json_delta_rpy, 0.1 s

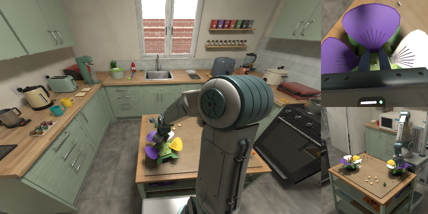R 433 128 122, 13 17 -98, 79 -62 0, 17. Base. Camera 10 145 708, 81 -5 -59, -6 -100 0

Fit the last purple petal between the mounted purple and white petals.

{"arm": {"position": {"x": 0.0, "y": 0.1, "z": -2.0}, "grip": 0.13}}
